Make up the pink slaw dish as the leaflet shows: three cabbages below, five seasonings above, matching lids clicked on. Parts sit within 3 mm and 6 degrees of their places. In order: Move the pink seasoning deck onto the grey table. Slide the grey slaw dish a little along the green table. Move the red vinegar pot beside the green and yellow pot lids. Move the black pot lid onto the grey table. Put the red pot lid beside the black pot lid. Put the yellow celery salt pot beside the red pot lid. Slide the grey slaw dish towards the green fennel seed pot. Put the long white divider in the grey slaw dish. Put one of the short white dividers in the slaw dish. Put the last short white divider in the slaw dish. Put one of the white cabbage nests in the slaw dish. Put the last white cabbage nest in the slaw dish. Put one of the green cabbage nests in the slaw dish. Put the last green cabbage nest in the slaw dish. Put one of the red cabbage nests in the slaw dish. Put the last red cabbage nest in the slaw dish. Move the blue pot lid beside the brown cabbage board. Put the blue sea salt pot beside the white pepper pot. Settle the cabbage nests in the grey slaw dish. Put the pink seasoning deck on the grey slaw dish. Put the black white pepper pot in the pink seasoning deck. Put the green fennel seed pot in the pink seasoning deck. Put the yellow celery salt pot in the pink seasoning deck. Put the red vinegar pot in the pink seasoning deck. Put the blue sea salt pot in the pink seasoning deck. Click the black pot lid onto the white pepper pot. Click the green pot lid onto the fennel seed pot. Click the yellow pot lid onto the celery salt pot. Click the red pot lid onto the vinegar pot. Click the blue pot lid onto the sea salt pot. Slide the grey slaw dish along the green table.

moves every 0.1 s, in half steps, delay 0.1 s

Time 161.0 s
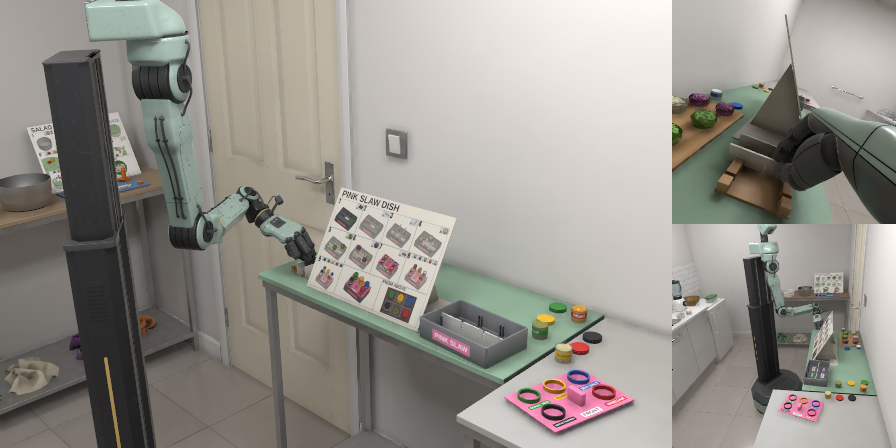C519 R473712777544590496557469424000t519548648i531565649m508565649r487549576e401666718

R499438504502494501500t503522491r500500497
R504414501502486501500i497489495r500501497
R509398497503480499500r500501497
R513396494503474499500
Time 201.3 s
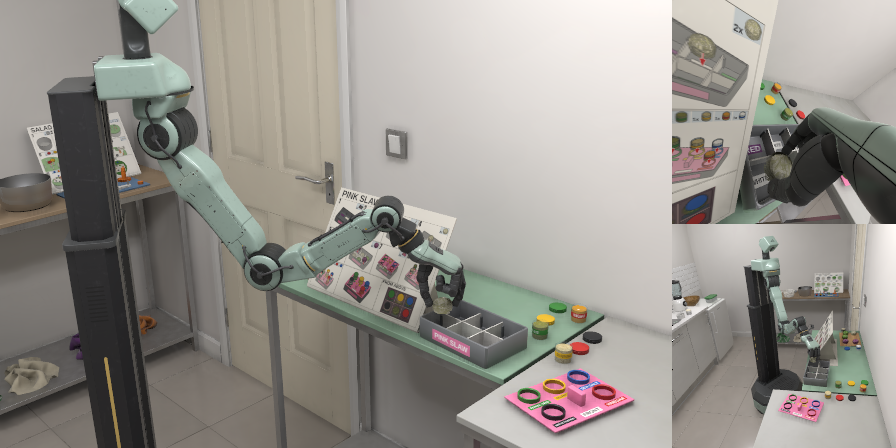C519 R558700669502600500599498488028t519523649i519587650m508553580r487550572e452681688

hold
hold
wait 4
R501518498
R501534496
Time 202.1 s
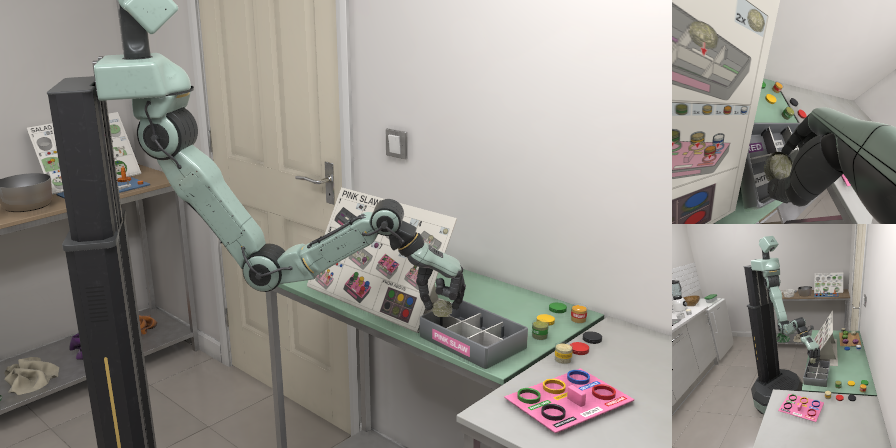C519 R558701669503600500599497489028t519523649i519587650m508553580r487550572e452681688

R501538498
R500530500
R500516500
hold
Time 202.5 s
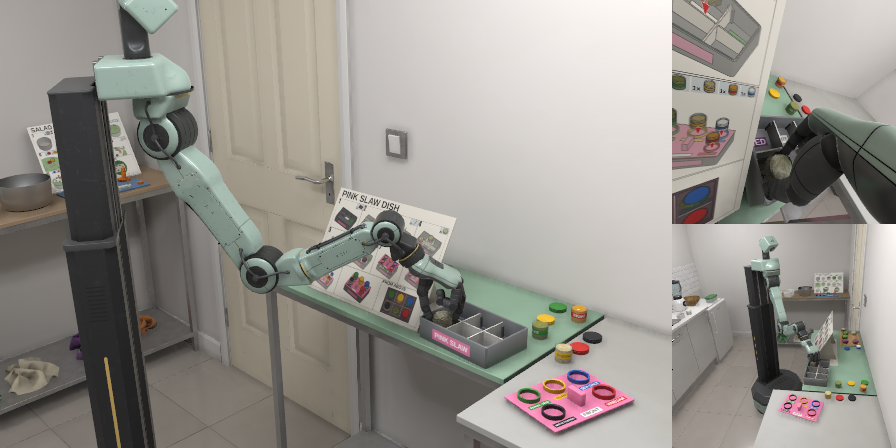C519 R559708668502600500599498489028t519523649i519587650m508553580r487550572e449683689

hold
R500500500t501504499i501496499
R500502500t500501500i500499500
Rt500499500i500501500
hold
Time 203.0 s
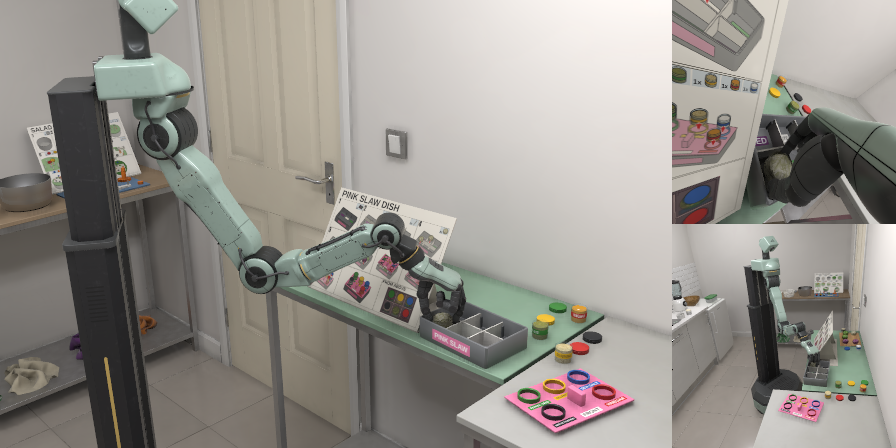C519 R559709668503600500599497489028t519523649i519588650m508553580r487550572e449683689

Rt500499500i500501500
R500496500
R498476499t499498500
R497452501
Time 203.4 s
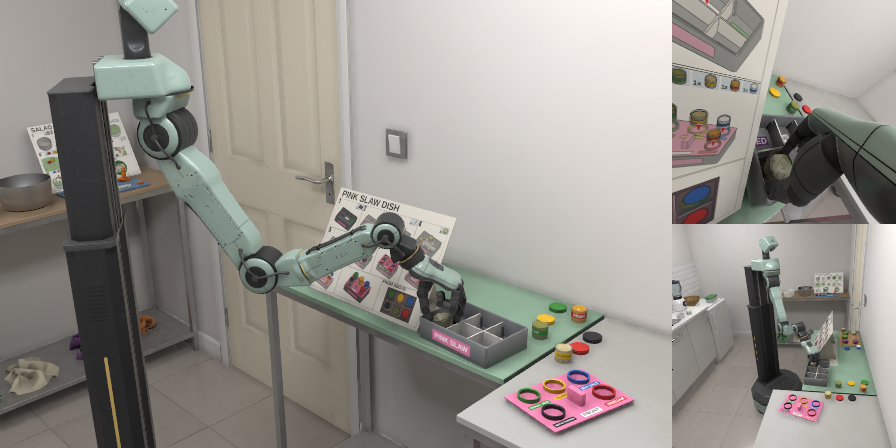C519 R559708668503600500599497489030t520522649i519589650m508553580r487550572e449683689

R498424508500502500500
R497404516501504498500t501500500m500500503r500499502
R494400525499504497500m500499506r500499505
R493400534499506496500t500501500m500500507r500499506
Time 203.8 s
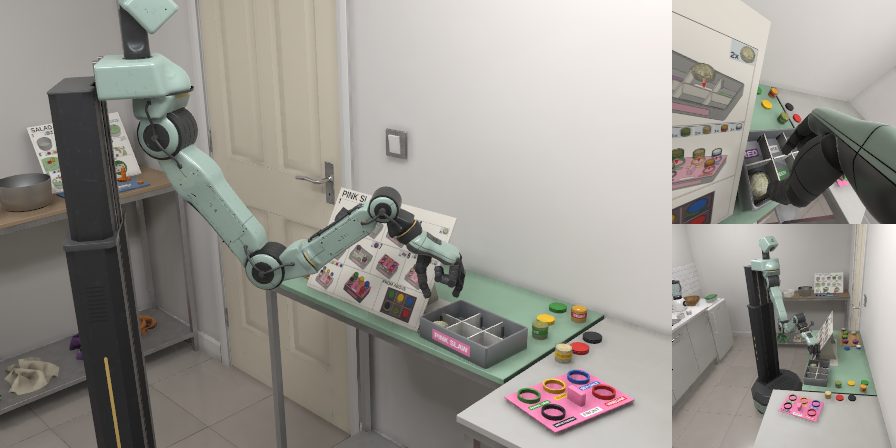C519 R558690670505600500599495487031t519521649i519589650m508553582r487550573e453680688

R494404540500506494500t500501500m500500505r500499505
R491404548500506494500
R491408554500508494500m500500502r500500502
R494412559500508494500
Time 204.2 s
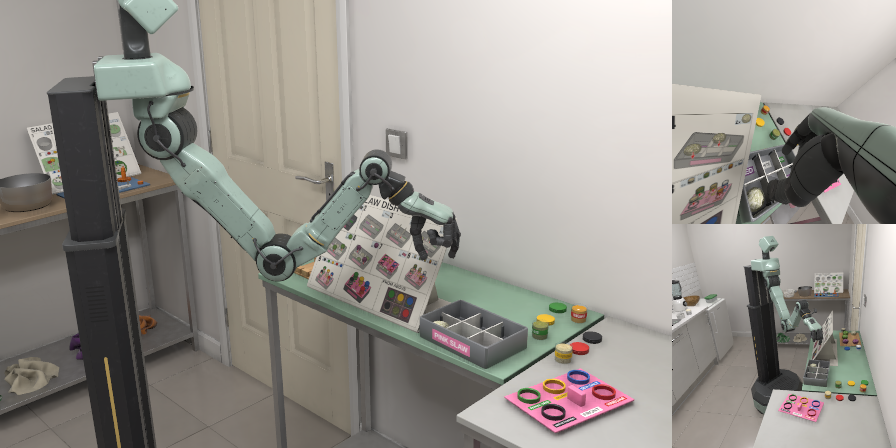C519 R556669680510599499598490482030t519522649i519589650m508553588r487548579e459676691

R496418564500506494500
R498422571500506494500
R501434582499506496500
R503446589499504496500
